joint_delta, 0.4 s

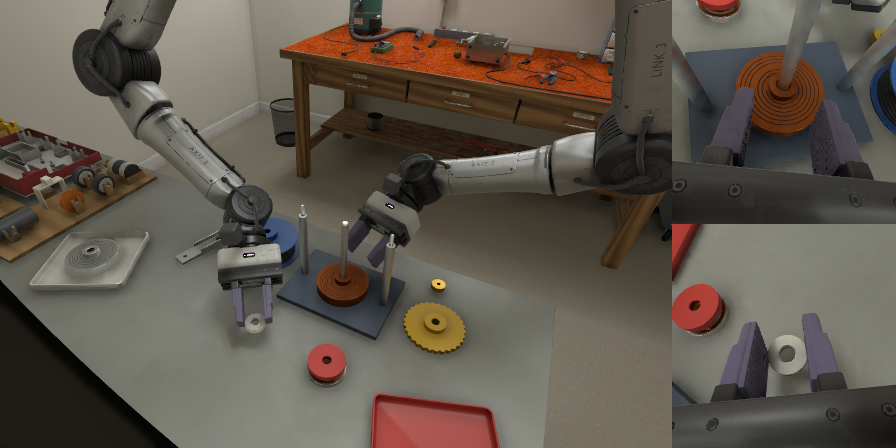R joints 30 30 -112 95 -61 -42 -74, 269 -15 59, 56 68 -47, 77 -63 0, 30. L joints -29 19 -73 91 -91 -68 -75, 53 27 71, 88 -8 -47, -9 -100 0, 46. Torso joints 754. Base. Camera 494 321 531, -62 -50 -61, -64 77 2

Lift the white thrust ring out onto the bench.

R494501499473460520536470 B500500500
